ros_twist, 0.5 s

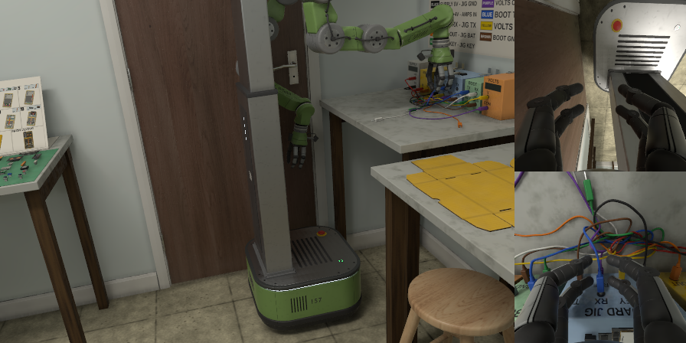R 572 -119 925, 0 0 -100, -1 100 0, 19, tips 18 -18 146, 18 17 147, -18 19 146, -18 -19 146. L 56 192 600, -25 0 -97, 0 -100 0, 50, tips 18 33 146, 18 -33 146, -18 -33 146, -18 33 146. Base. Camera -407 -1714 1305, 14 93 -35, 98 -19 -10

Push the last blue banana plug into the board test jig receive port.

right_twist: {linear: {x: -0.019, y: 0.001, z: -0.001}, angular: {x: 0.00, y: 0.00, z: 0.00}}
right_gripper: {position: 0.019}
right_thumb: {thumb_x: 0.000, thumb_y: 0.000, thumb_z: 0.000}
right_index: {index_x: 0.000, index_y: 0.000, index_z: 0.000}
right_middle: {middle_x: 0.000, middle_y: -0.002, middle_z: 0.000}
right_ring: {ring_x: 0.000, ring_y: 0.000, ring_z: 0.000}
left_twist: {linear: {x: 0.000, y: 0.000, z: 0.000}, angular: {x: 0.00, y: 0.00, z: 0.00}}
left_gripper: {position: 0.050}
left_thumb: {thumb_x: 0.000, thumb_y: 0.000, thumb_z: 0.000}
left_index: {index_x: 0.000, index_y: 0.000, index_z: 0.000}
left_middle: {middle_x: 0.000, middle_y: 0.000, middle_z: 0.000}
left_ring: {ring_x: 0.000, ring_y: 0.000, ring_z: 0.000}
cmd_vel: {linear: {x: 0.000, y: 0.000}, angular: {z: 0.000}}
